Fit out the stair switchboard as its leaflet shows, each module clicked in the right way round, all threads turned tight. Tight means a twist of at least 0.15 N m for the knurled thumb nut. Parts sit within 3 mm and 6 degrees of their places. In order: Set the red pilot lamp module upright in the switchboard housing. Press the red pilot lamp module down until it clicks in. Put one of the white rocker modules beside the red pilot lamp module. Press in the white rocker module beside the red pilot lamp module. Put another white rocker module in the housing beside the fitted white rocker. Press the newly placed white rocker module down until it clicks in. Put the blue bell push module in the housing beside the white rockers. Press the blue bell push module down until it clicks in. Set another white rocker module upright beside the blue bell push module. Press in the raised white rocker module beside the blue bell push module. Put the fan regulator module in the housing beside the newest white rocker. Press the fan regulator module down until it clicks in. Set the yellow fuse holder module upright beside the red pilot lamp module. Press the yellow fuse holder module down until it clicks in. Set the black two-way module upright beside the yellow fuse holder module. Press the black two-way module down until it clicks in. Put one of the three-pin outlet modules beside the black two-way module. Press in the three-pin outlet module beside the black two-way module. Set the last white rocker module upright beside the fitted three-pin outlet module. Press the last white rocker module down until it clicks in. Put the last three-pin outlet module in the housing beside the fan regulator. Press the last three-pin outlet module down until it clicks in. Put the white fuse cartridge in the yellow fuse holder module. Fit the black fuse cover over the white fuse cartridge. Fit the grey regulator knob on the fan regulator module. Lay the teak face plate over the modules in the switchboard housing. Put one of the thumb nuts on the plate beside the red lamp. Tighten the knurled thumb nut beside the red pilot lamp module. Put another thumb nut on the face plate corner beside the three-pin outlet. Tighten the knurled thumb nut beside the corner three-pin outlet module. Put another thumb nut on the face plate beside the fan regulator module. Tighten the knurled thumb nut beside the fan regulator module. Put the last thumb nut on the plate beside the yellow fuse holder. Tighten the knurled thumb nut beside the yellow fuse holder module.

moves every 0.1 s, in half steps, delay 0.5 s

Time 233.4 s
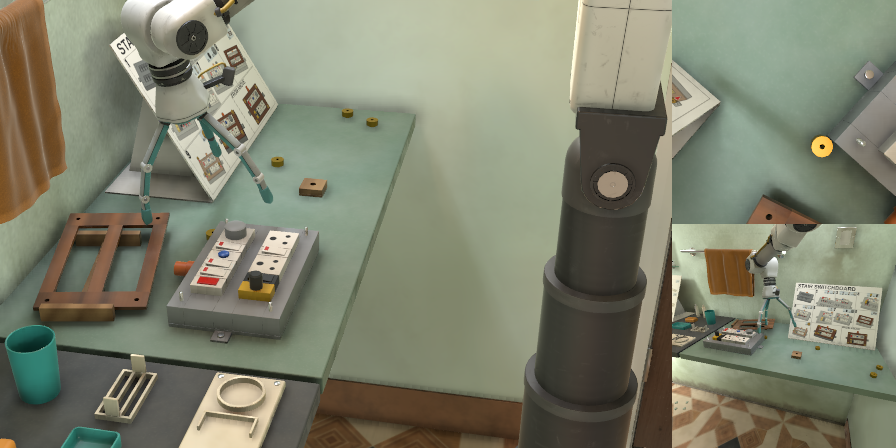C530 R450680595519598511500511401175t500392692i594554693m406554693e516573618

R465494450492500514500i501500500
hold
hold
R501496498499500502500
hold
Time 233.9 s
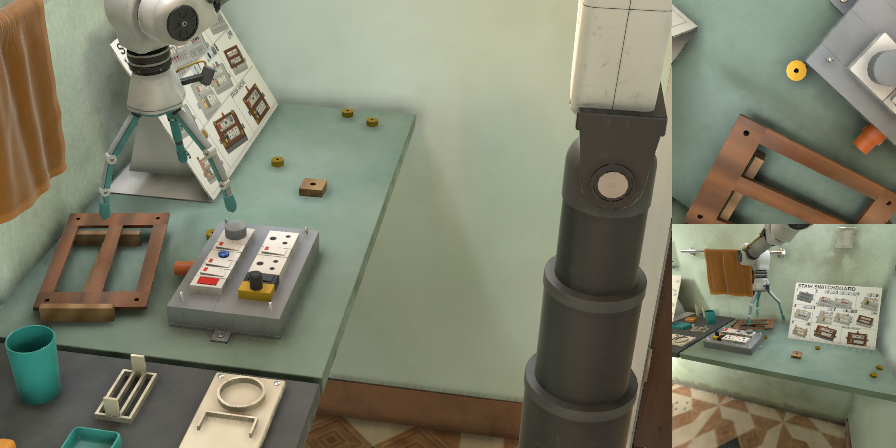C530 R438674580506600504499504400175t500394694i591553694m408553694e512571615

hold
R478510502502500501500
R454522508504500500500e467510451
R433532513508498501500e454516429
R423534516508498501500e451518415
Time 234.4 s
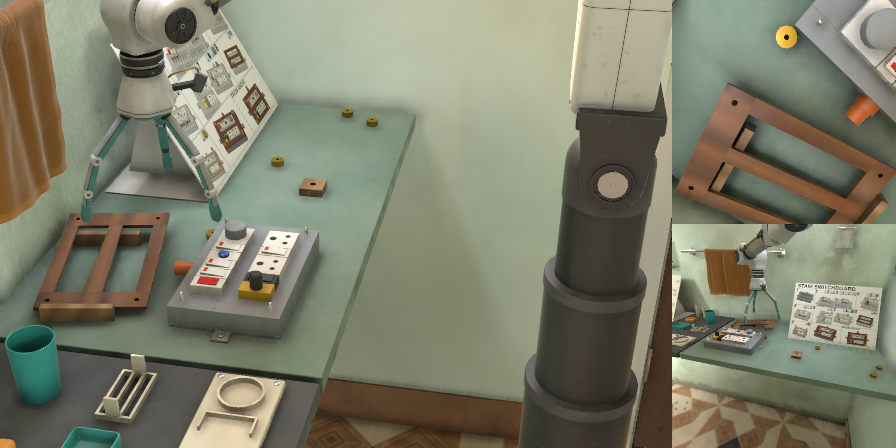C530 R433673574500600500499500400175t500394693i592553694m408553693e511572614

R428534515508498501500
R437532514508500501500
R459532508
R481532504
R496530500
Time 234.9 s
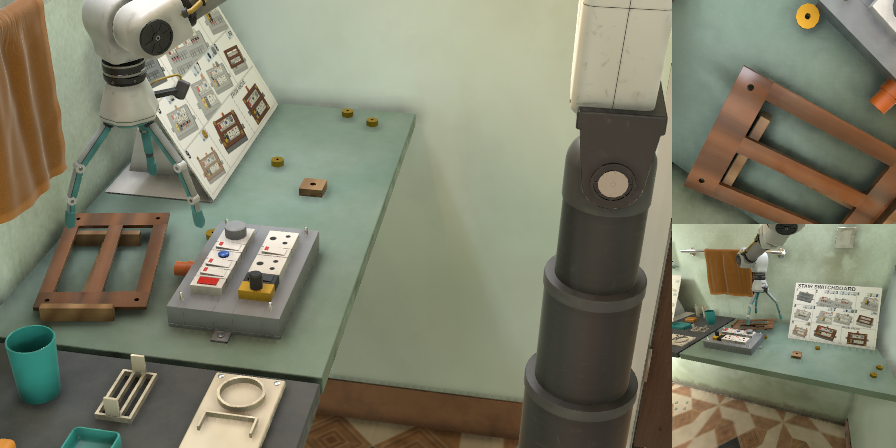C530 R425677576500600503500503400175t500394693i592553694m408553693e507573607

R503528499
R503520497
R503508499502500501500
hold
Rt500502502i497498502m502499502
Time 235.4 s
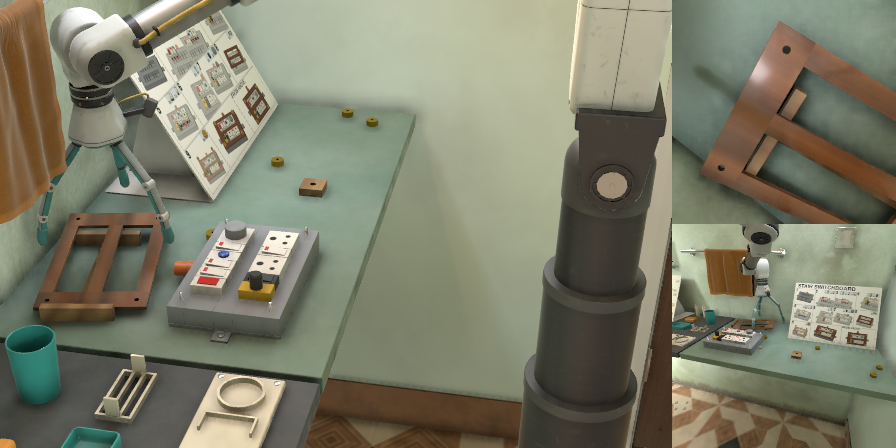C530 R414685579501600506500506400175t500394693i592553694m408553693e500579590

Rt500507505i492496505m507496505
Rt500512506i489494506m510494506
Rt500513504i490494504m511494504
Rt500512501i491495501m510494501
Rt500512500i499499501m498501500
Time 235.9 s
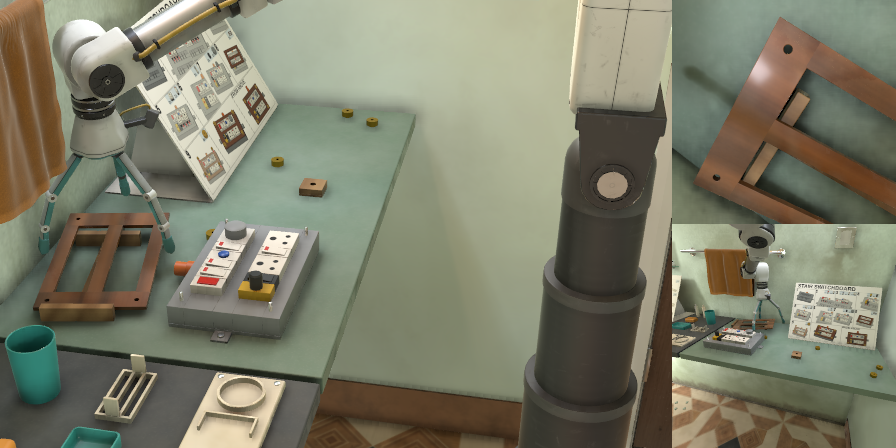C530 R414689579500600507500507400175t500394693i592553694m408553694e499581587

Rt500511500i499501501m497503500
Rt500512500
Rt500512500m499502499
Rt500512500m499501499
Rt500512500
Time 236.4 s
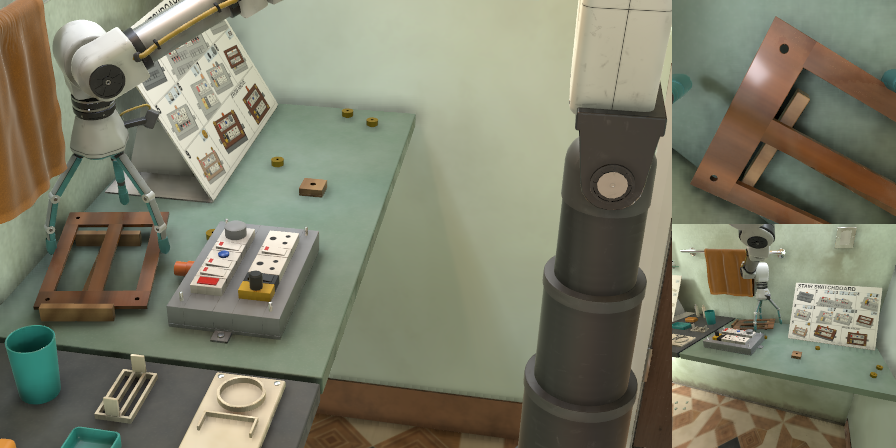C530 R414689579500600507500507400172t500412700i583546698m417546698e499581587

Rt500512500
Rt500512500
Rt500501500i496498501m502499501
Rt500501500i490495503m508495503
Rt500505500i484491505m515491505
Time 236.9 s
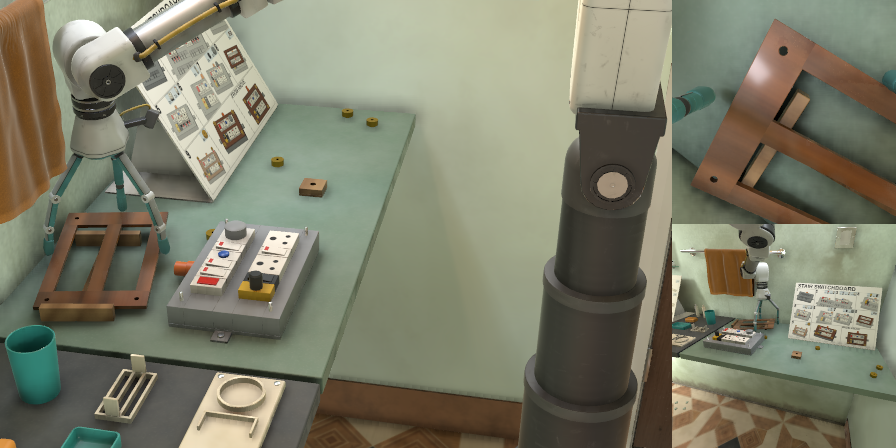C530 R414689579500600507500507400164t500430700i583547699m414550698e499581587

Rt500510500i482490505m518490506
hold
hold
Ri482493504
R503498497
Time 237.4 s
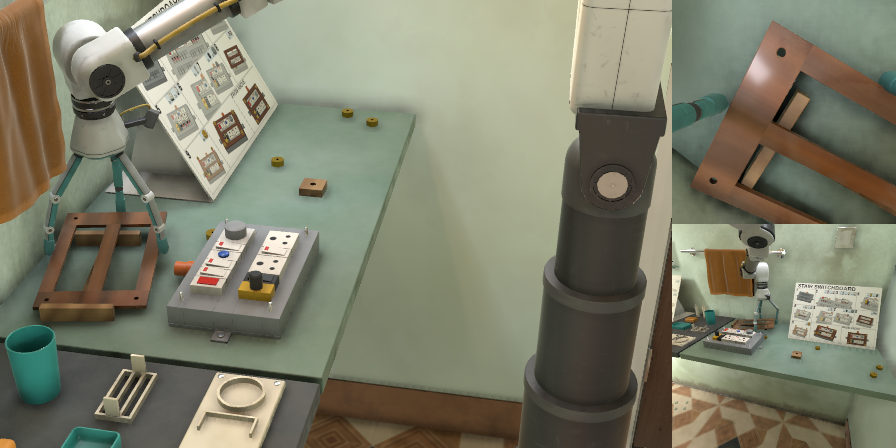C530 R414689579500600507500507400154t500441700i581546700m414549698e499581587

Rm517493505
hold
hold
hold
hold
Ri482495504
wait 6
Rm518494505
hold
hold
hold
R503500497
hold
hold
hold
hold
hold
Ri481496504m518495505
hold
hold
R503480499
R504462500
R518450503497500501500i481494504
R536446505496500500500m519495505
R554450504494500500500e535466588
R561452502492500499500
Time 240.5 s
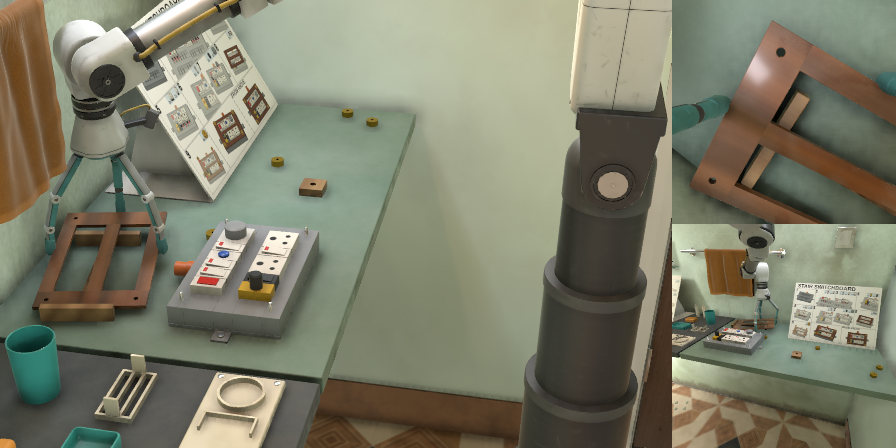C530 R414689579500600507500507400149t500444700i579544700m415547698e499582587

R565454499490500498500t500505500
R560458499490500498500
R541470499
R522484498
R508494497498500499500
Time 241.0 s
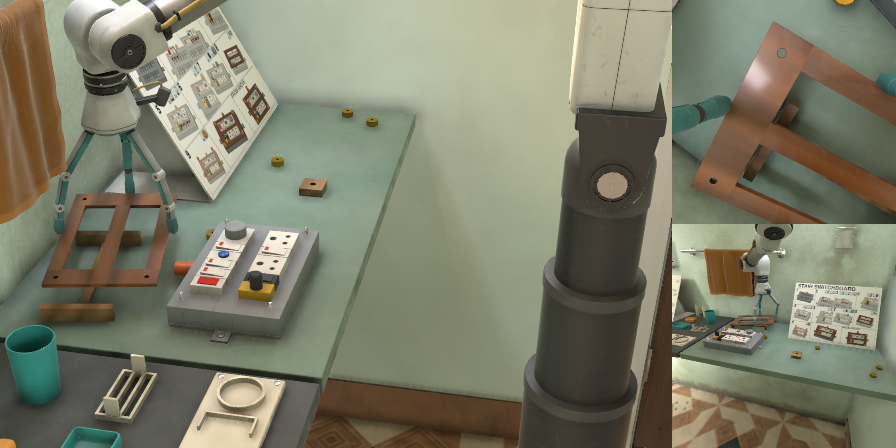C530 R420679580500600505500505400149t500445700i579545700m415548698e503576600

hold
Ri481494505
hold
R520498493500502500500
R552498481500508500500m519495505
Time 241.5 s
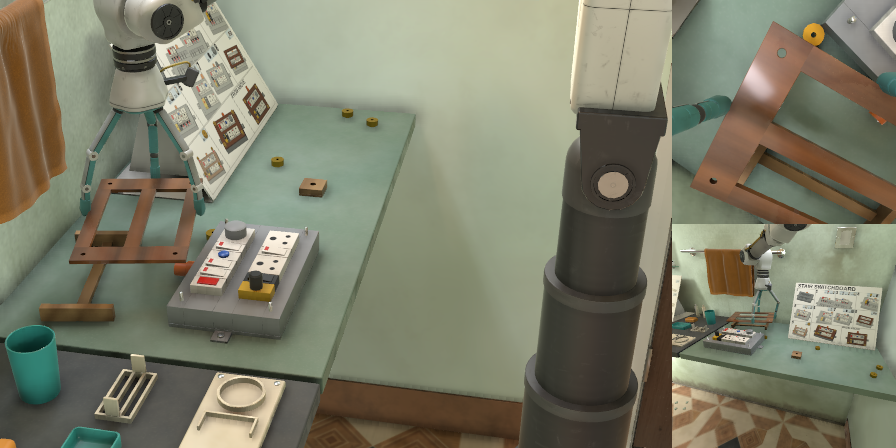C530 R429673580500600500500500400149t500445700i579545700m415548698e511572613

R592498471500514500500e548494555
R626496461498518499500
R646496455498522499500
R656496450498522499500
R644502454498522499500
R619510462498518499500e552510537
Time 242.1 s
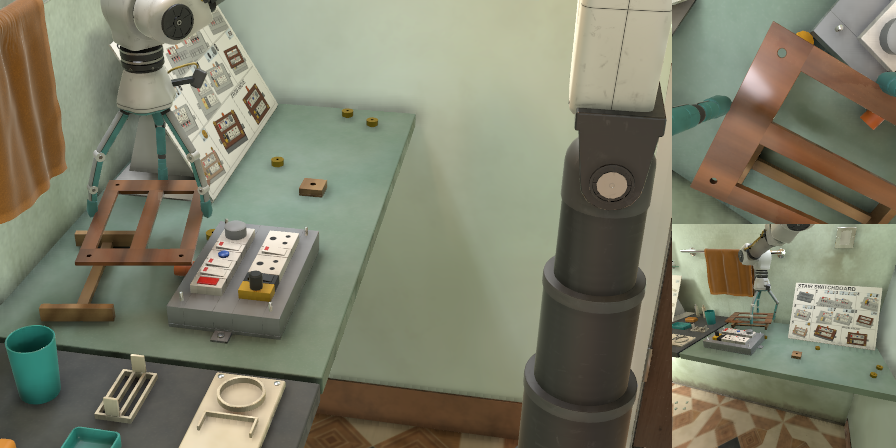C530 R434674578500600500497500400150t500445700i579545701m415548698e512572615

R581514473499512497500
R542510484499506497500
Ri480495504
hold
hold
